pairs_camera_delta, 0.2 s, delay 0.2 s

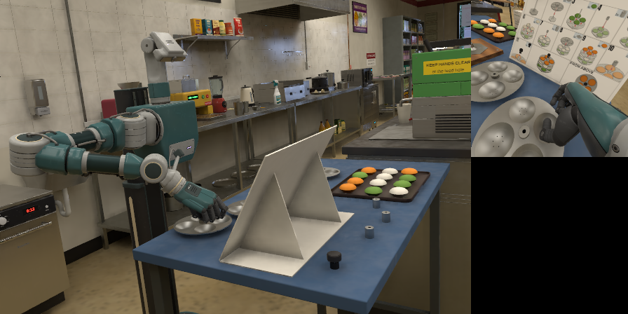R -68 176 1194, 24 81 54, 92 -1 -39, 17, tips 17 24 107, 17 69 108, 6 44 74, -10 41 66, -21 39 60. Base. Camera 440, -9 -98 -20

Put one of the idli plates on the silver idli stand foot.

position x=-26 y=-7 z=+45 rotation rx=-0.7 ry=-8.0 rz=-1.7 grip=+1 thumb thumb_x=+0 thumb_y=+0 thumb_z=-1 index index_x=+0 index_y=+0 index_z=+0 middle middle_x=+0 middle_y=+0 middle_z=+0 ring ring_x=+0 ring_y=+0 ring_z=+0 little little_x=+0 little_y=+1 little_z=+0
